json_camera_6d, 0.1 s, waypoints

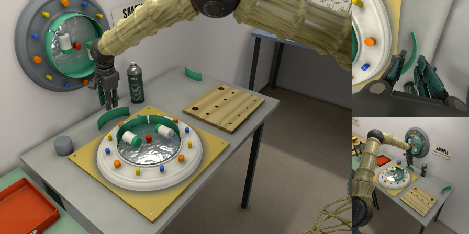R -266 -60 1110, -8 72 69, -68 -54 49, 30. Base. Camera 691, -3 -81 -59
{"arm": {"position": [-0.266, -0.060, 1.110], "rotation": [-0.727, 0.430, -0.535, -0.682, -0.541, 0.492], "gripper": 0.030}, "base": [0.000, 0.000, 0.000]}

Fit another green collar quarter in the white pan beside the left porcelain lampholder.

{"arm": {"position": [-0.278, -0.046, 1.141], "rotation": [-0.741, 0.419, -0.525, -0.664, -0.576, 0.477], "gripper": 0.030}, "base": [0.000, 0.000, -0.001]}
